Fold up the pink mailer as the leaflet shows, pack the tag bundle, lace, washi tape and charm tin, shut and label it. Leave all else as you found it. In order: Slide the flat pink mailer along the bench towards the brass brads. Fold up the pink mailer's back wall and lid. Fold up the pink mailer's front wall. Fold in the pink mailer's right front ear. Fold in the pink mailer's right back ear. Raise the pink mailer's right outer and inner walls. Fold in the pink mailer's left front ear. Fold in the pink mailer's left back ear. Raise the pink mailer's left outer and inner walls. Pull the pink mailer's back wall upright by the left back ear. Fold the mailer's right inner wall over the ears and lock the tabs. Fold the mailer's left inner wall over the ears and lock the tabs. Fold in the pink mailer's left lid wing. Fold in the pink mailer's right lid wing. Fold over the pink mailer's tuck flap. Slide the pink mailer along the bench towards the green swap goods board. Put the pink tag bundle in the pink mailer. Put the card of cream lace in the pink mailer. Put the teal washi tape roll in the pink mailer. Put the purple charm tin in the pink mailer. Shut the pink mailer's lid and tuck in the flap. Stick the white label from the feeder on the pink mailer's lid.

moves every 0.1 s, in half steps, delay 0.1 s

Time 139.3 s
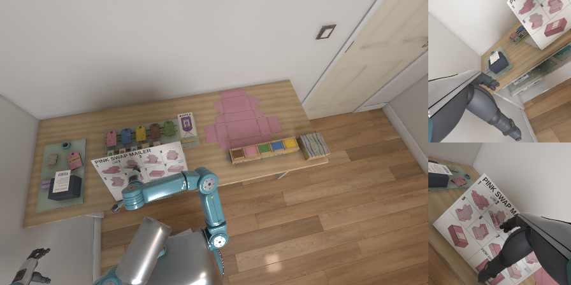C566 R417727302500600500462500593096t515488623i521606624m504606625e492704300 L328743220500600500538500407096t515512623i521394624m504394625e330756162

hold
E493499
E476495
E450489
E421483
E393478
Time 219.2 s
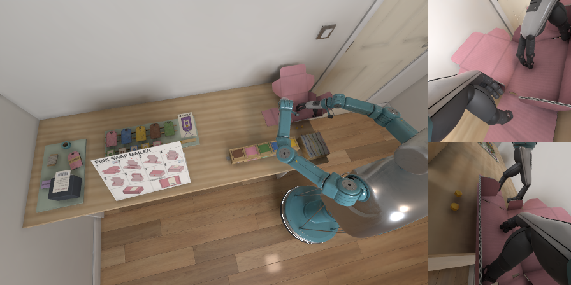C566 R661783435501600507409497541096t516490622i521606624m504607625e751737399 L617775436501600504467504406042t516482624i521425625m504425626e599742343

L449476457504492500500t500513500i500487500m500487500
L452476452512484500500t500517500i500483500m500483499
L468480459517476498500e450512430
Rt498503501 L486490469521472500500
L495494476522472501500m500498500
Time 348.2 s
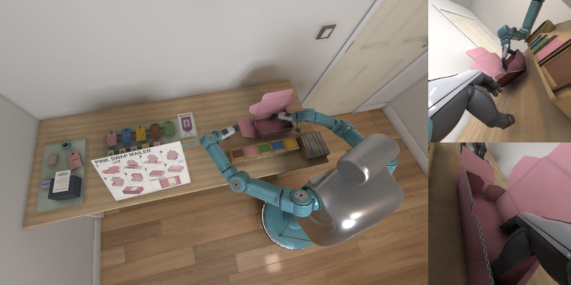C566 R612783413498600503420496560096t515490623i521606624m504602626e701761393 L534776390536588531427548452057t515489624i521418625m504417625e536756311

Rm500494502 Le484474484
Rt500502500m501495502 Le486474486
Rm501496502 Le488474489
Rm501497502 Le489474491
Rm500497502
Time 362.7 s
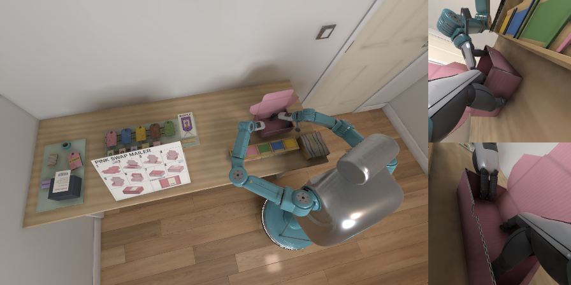C566 R613783413498600502420497560096t517491622i521606624m505608626e701761393 L573781404497592538404507474004t515453623i521434624m503433625e534745314

Rt499501500
hold
Rm501497501 L509504504498502499500t502472485m501508497
hold
hold
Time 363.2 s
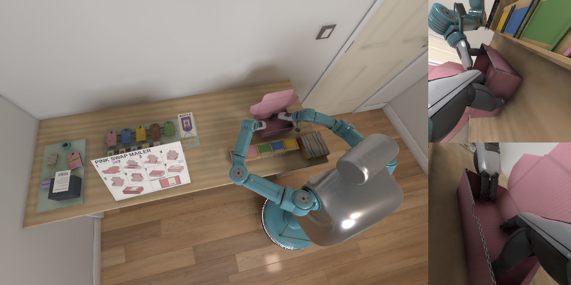C566 R613783413499600502420498560096t517491622i521606624m504608625e701761393 L573781404491593537403501474004t515453624i521435624m504434624e535742316

Rm500496502
hold
Rt499501500 L508502503501500496500
L502502501502500487500
Rm501495502 L497500501503502481500
L494500501504502479500
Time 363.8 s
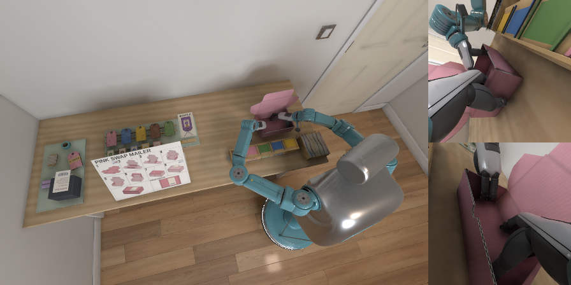C566 R613783413498600502420498560096t516491622i521606624m504608625e701761393 L573781404495593537404505474004t515453624i521435624m504434625e534743315

L493500500504500479500
Rm502494502 L491498499506500477500
L493498500504500483500t501475486m500510495
L494496501
L497496501501500503500
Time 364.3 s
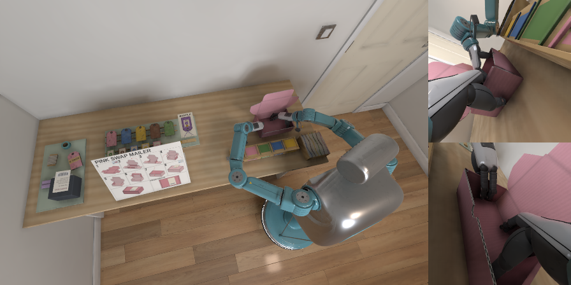C566 R613783413498600502420497560096t516491622i521606624m504608625e701761393 L573782404511591541406522475004t515451623i521433624m504432625e534748312

Rt499502501 L502496501499500509500
Rm501493503 L505496503497500515500
L508498503495500518500t502477487i500515495m501512495
L509498504495500518500
Rt499502500m501493502 L511500505495500518500
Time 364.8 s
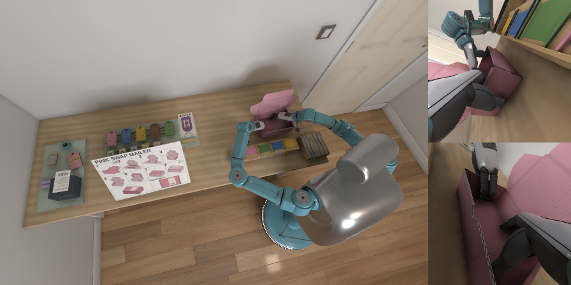C566 R612783413498600502420497560096t516490622i521606624m504607625e701761393 L573782404501592538404511474004t515451623i521433624m504432625e534745314

L509502504497500515500
L508502503t501474486i499512496m500508497
L506502502
hold
Rm502493502
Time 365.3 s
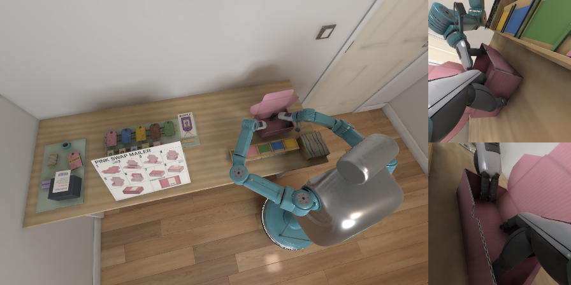C566 R612783413498600502420497560096t516490622i521606624m504607625e701761393 L573781405491593537404501474004t516453623i521435624m504434624e535743316

hold
Rm502492502
hold
hold
hold
hold
hold
hold
hold
Rm502491503
hold
hold
Rm503491502
hold
hold
hold
hold
hold
Rm502490502
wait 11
Rm502489503
hold
hold
hold
Rm501489502
hold
hold
R502526497t499509504i500498501m501491501
R501522498t499514503i500495501m500493500
R501514498t499513502m500494500
R500508500t500509501i500494500m501493501
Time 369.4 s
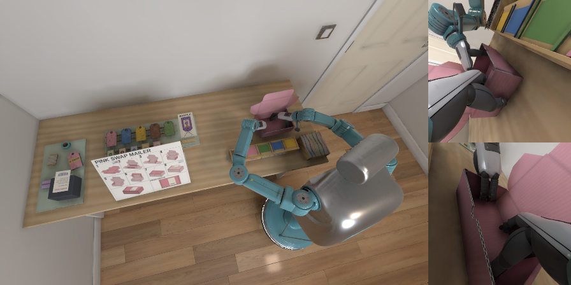C566 R612783413499600501420498560096t515492624i521602625m503606624e700761393 L573781405491593537404501474004t516453623i521435624m504434624e535743316

R500500500t501508501i500494500m501492501
R498492499t500507500i500495500m501492501
R498474499t500506500i500494500
R500458500t500505500i500495500m500494500 Lt501476487i500514495
R500452500t500506500i500495500m500495500
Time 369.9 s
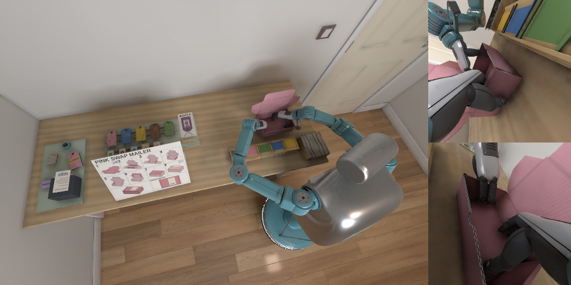C566 R612779413501600500420501560076t515505624i521593625m504598625e699759393 L574781405491593537403501474004t516452623i521434624m504433624e535743316

R500450500t500506500i500494500m500495500
R498452499t500505500i500494500m500495500
R496452499t500504500i500494500m500495500
R486458500t500504500i500495500m500495500
R474466499500498500500i500495500m500495500
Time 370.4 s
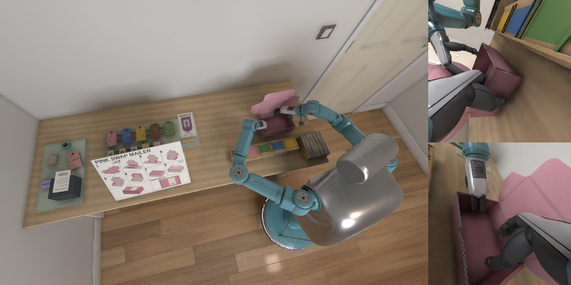C566 R612766413501600499420501560061t515511624i521585625m504590625e696752395 L574781405491593537403501474004t516452623i522434624m504433624e535743316

R462480496t500503500i500495500m500495500
R456490497500498500500t500503500i500495500m500495500
R453494498500498500500t500503500i500495500m500495500
R452494497502496501500t500503500i500495500m500495500
R452494497t500503500i500495500m500495500
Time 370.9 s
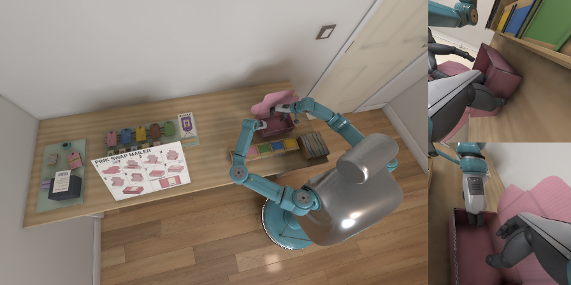C566 R601762412501600499419502558049t515516624i521577625m504582625e686747394 L574781405491593537403501474004t516452623i522434624m504433624e535743316

R452494497500498500500t500503500i500495500m500495500
R452494497500498500500t500503500i500495500m500495500
R452494497502496501500t500504500i500495500m500495500e466470487
R452494497502496501500i500495500m500495500e471462490
R452492497t500504500i500495500m500495500e470460487
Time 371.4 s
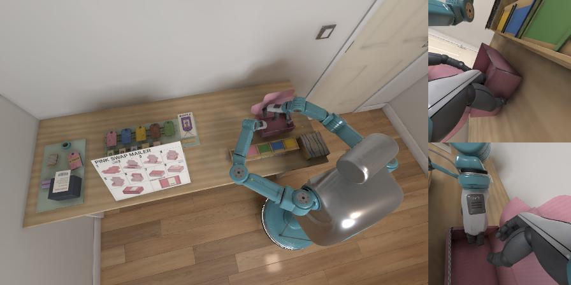C566 R589760412501600500417501556037t515520624i521570625m504575625e675741390 L574781405491593537403501474004t516452623i522434624m504433624e535743316

R452494497499498502500t500504500i500495500m500495500e466462482
R453494498t500504500i500495500m500495500e466460479
R456498497502496501500t500504500i500495500m500495500e467464478
R461502498t500504500i500495500m500495500e469472477
R474510499t500504500i500495500m500495500e481486485
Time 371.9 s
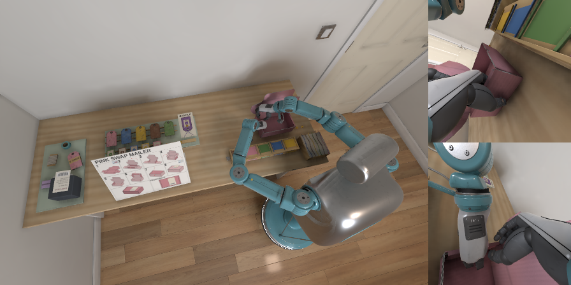C566 R576759411501600500416501554024t515526624i521562625m504567625e666730386 L574781405491593537403501474004t516452623i522434624m504433624e535743316

R488518499t500505500i500495500m500495500e493498496
R497522501499500502500t500505500i500495500m500495500e503504502
R498518499t500505500i500495500m500495500e505502503
R500510500t500505500i500495500m500495500
Rt500505500i500495500m500495500
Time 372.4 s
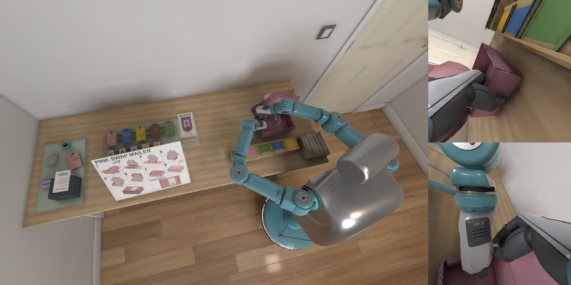C566 R574763410500600500415500553010t515532624i521555626m504559625e664729384 L574781405491593537403501474004t516452623i522434624m504433624e535742316

Rt500505500m500495500
Rt500505500m500495500
Rt500505500m500495500
Rt500505500
Rt500505498i500496498m500498499
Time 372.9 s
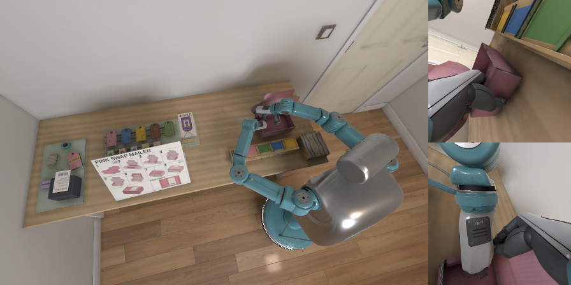C566 R574763411500600500415500553000t516539625i521551626m504552625e664729384 L574781405491593537403501474004t516452623i522434624m504433624e535743316

R502504501t502518493i499487495m500494497
R503506502t502522490i499485493m501493496
R505508503500502500500t501513496i499491497m500497499e507494507
R505510503t500502499i498498499m500501501e509492508
R505512503500502500500t500499500i496501500m500501501e510494507
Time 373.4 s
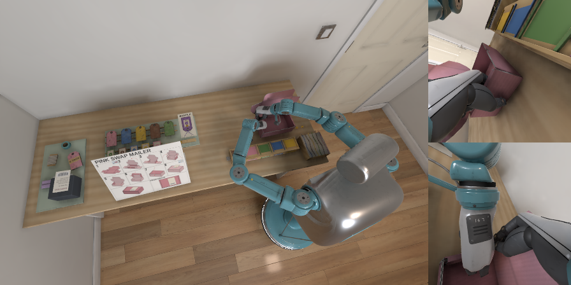C566 R575764411500600500416500554000t515544623i524549625m504549624e665729385 L574781405491593537403501474004t516452623i522434624m504433624e535743316

R502512501t500499500i499500500e505498503
R502516501t502507498i499496498m500498499e503500502
R502522501t503519492i499487494m500494497e503502502
R502526501t505530485i497479489m501490495e503504502
R501532503t505529485e503506502 Lt502477488m500510496
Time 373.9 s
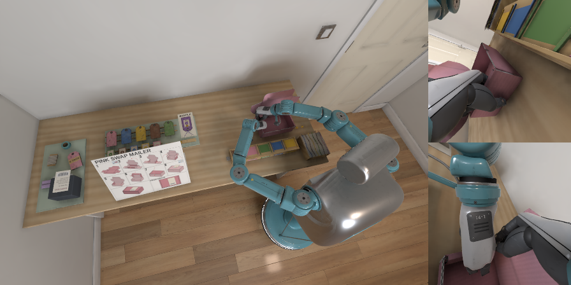C566 R575765411500600500416500554000t514545623i525548625m504548624e667727386 L574781405491593537403501474004t515452623i522434624m504433624e535743316

R499534504i494484491e501506503
R501538503e501510503
R501542503i496482490e501514503
R501546503
hold
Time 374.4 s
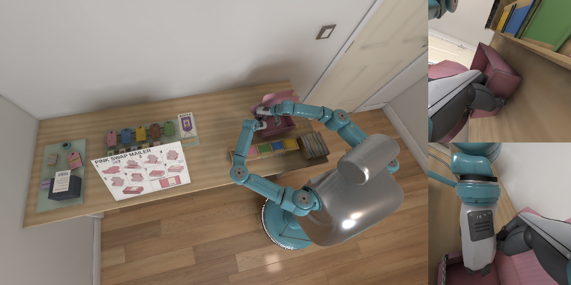C566 R575766411498600501416498554000t515549621i523547624m507548624e667725386 L574781405491593537404501474004t515452623i522434624m504433624e535743316

hold
hold
L498504503
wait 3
L498504503
hold
Rt503523487m498492496
Rt503523486i497483491m497492496
Rt503521487i498485492m498494497 Lt501483493i499511497m500507498
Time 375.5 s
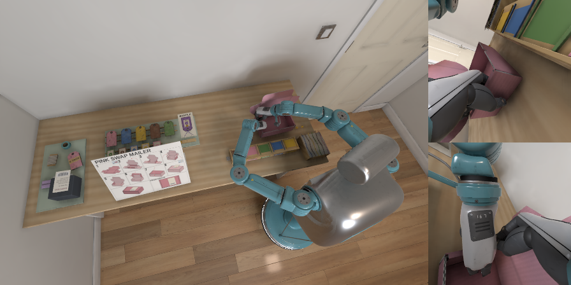C566 R574766411498600501416498554000t515549621i522547624m506548624e667725386 L574782405491593537403501474004t515452623i522434624m504433624e535743316

R504538508t501499499i501502501m498512504 Lt500495498i500503499m500502499
R503532509t499464506i504538505m499537508 Lt500501500i500499500m500499500
R502522508t497441502i504554501m498553506 Lt500501500i500499500m500499500
R500514507t499441502i504561498m496556505 Lt500502500i500498500m500498500
R499504509t501461496i501544491m501546496 L499504504t500499499i501497501m500497500
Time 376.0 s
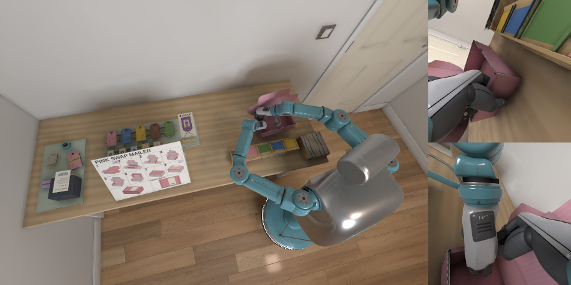C566 R575766410499600500416499554028t511526626i524570629m502569629e667725386 L574781405491592537403501474010t515457625i521433624m504432624e535743316

R498486499t503464493i498518494m501539493 L495500504t500506499i502490502m500494500
R503466499t506463491i498502499m502536491 L492502502t500520499i502481502m499488500
R509452501t507461490i498496502m503529490e511464502 L489506502t500531499i502471501m499482500
R513440502t507462487m503520491e512452501 L487510506t500531500i502463499m499479499
R512438496t507468488m502511494e507456497 L490502508t500524500i501464494m499477498
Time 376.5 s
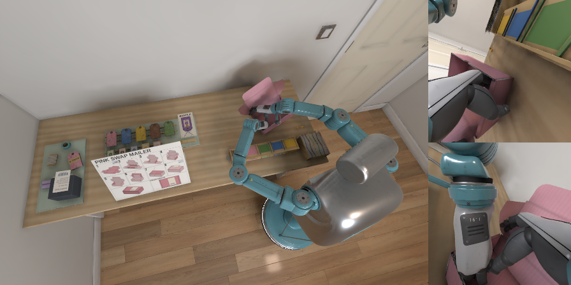C566 R575761412500600500416500554096t511499625i523609623m504614624e667722386 L575780404491592539403501476042t515474624i522419625m505414625e534742316

R511440502t501502501i499499501m501503498e503466495 L500498500t500518500i501470490m500483499
R509442504t498515507m500497500e500466493 L501490498500500500500t500512500i500483492m500494501
R509442501t498517508i499499501m500493502e501462491 L503476492515500503500i499495496m500502501
R508444498m499492503e501460488 L502462487529500507500i499504502m500506501
R508442498m498490504 L502456482535500509500i499508504m500505500
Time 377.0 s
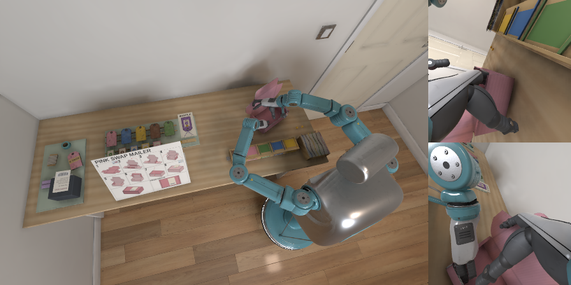C566 R578745412500600500416500554096t516483621i522607624m506619619e668712385 L574777405491591540403501474096t515503624i522379616m504394625e534742315

R507444500m498491504 L505456482538500508500i499511506m500505500
R507446500m499493503 L504458483538500508500i499511506m500505501
R507444500m499496502 L503456485536500507500i500509504
R508442498 L500456486532496502500i500507503m500502500
R509444501 L493458488526492493500i500505502
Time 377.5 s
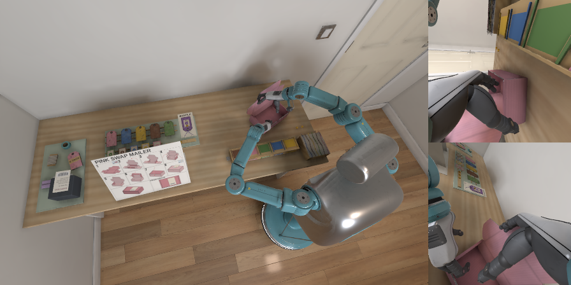C566 R580730412500600500416500554096t515488623i522604625m504607625e667704381 L575765401484572568403502475091t515504624i521393624m504402626e528740301

R510446499e491464474 L486472496511486483500i500504501
R512446496500502500500e495464475 L481488504495482475500i500505500
R517444497e500468478 L479494510487482469500i500504500
R523450494 L477496509484482470500i500503500
R531456489 L478498507486482471500
